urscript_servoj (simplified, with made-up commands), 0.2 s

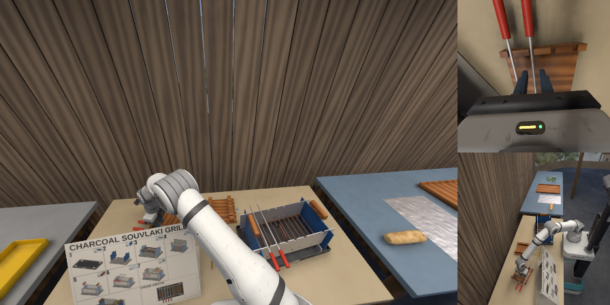R joints -45 59 73 0 48 150, 527 466 43, -1 0 -100, 97 -25 0, 24. Torso joints 597. Base. Camera 13 142 799, 84 -8 -54, -9 -100 0
servoj([-0.7846, 1.0344, 1.2798, 0.0013, 0.8347, 2.6115])
rq_move(200)
set_torso([0.597])
set_base([0.000, 0.000, 0.0000])

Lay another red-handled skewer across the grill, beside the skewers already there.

servoj([-0.7845, 1.0556, 1.2756, 0.0015, 0.8175, 2.6113])
rq_move(255)
set_base([0.000, 0.000, -0.0001])
